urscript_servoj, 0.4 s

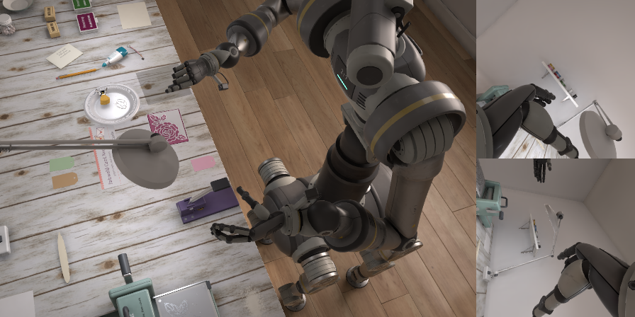R joints -10 58 -4 131 -80 -14 87, 525 -243 1017, 95 -1 -33, 24 70 67, 61, tips 13 -11 103, 13 89 104, 5 37 63, -9 34 56, -18 33 50. L joints 2 14 8 143 27 -38 90, 517 184 1103, 65 -76 9, -76 -65 1, 81, tips 13 10 103, 18 -89 104, 3 -89 105, -11 -90 102, -24 -88 86. Torso joints 237. Camera 708 584 1944, -25 -50 -83, -94 35 7
servoj([-0.1680, 1.0200, -0.0653, 2.2783, -1.3887, -0.2384, 1.5109]) # right
rq_move(63) # right
set_thumb([0.013, -0.011, 0.103]) # right
set_index([0.013, 0.089, 0.104]) # right
set_middle([0.005, 0.037, 0.063]) # right
set_ring([-0.009, 0.034, 0.056]) # right
set_little([-0.018, 0.033, 0.050]) # right
servoj([0.0316, 0.2501, 0.1387, 2.4889, 0.4632, -0.6716, 1.5634]) # left
rq_move(0) # left
set_thumb([0.013, 0.010, 0.103]) # left
set_index([0.018, -0.089, 0.104]) # left
set_middle([0.003, -0.089, 0.105]) # left
set_ring([-0.011, -0.090, 0.102]) # left
set_little([-0.024, -0.088, 0.086]) # left
set_torso([0.237])

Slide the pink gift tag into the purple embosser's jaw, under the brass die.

servoj([-0.1166, 0.6836, -0.2172, 2.2349, -1.2463, -0.7159, 1.7011]) # right
set_thumb([0.013, -0.010, 0.103]) # right
set_middle([0.005, 0.036, 0.063]) # right
set_little([-0.018, 0.033, 0.051]) # right
servoj([0.0288, 0.2500, 0.1381, 2.4862, 0.4638, -0.6677, 1.5620]) # left
